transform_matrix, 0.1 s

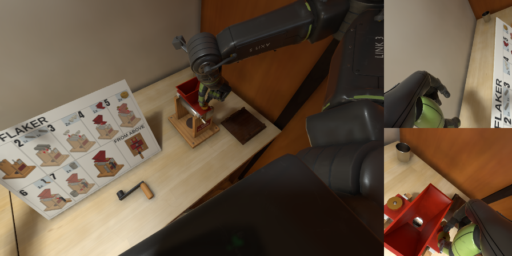R 402 -264 1001, 3 24 -97, 22 -95 -22, 6, tips 16 30 124, 16 58 125, 7 45 62, -10 43 56, -22 41 51. L 579 282 1130, 1 1 -100, -74 68 0, 25, tips 15 -19 125, 15 -74 125, 7 -43 74, -10 -41 66, -21 -39 60. Base. Head -29 56. Camera 86 -34 1419, 49 -27 -83, -49 -87 0
right matrix: 0.974 0.225 0.031 0.402 0.211 -0.949 0.235 -0.264 0.083 -0.223 -0.971 1.001; gripper: 0.006; thumb: 0.016 0.030 0.124; index: 0.016 0.058 0.125; middle: 0.007 0.045 0.062; ring: -0.010 0.043 0.056; little: -0.022 0.041 0.051
left matrix: -0.675 -0.738 0.009 0.579 -0.738 0.675 0.008 0.282 -0.012 -0.002 -1.000 1.130; gripper: 0.025; thumb: 0.015 -0.019 0.125; index: 0.015 -0.074 0.125; middle: 0.007 -0.043 0.074; ring: -0.010 -0.041 0.066; little: -0.021 -0.039 0.060
base: 0.000 0.000 0.000
head: -0.507 0.979

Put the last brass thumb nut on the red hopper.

right matrix: 0.974 0.225 0.032 0.402 0.212 -0.949 0.235 -0.264 0.083 -0.222 -0.971 0.995; gripper: 0.000; thumb: 0.018 0.043 0.120; index: 0.018 0.048 0.121; middle: 0.006 0.045 0.063; little: -0.021 0.041 0.051
left matrix: -0.675 -0.738 0.009 0.579 -0.738 0.675 0.007 0.282 -0.011 -0.002 -1.000 1.130; gripper: 0.024; middle: 0.006 -0.044 0.074; ring: -0.010 -0.041 0.065; little: -0.021 -0.039 0.059
